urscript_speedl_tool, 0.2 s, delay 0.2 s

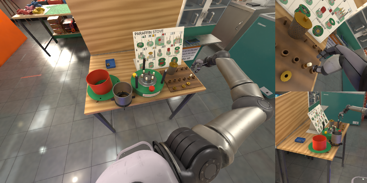R 418 470 517, 0 100 0, -5 0 100, 22, tips 12 22 104, 20 56 105, 5 57 105, -8 34 55. Base. Head -22 55. Camera 561, 0 82 57, 100 0 0

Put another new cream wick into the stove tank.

speedl(in_tool([0.000, 0.001, 0.088, 0.00, 0.00, 0.00]), a=5)
rq_move(183)
set_thumb([0.000, 0.000, 0.000])
set_index([0.000, 0.000, 0.000])
set_middle([0.000, 0.000, 0.000])
set_ring([0.000, 0.000, 0.000])
set_base([0.000, 0.000, 0.00])
set_head([0.00, 0.00])
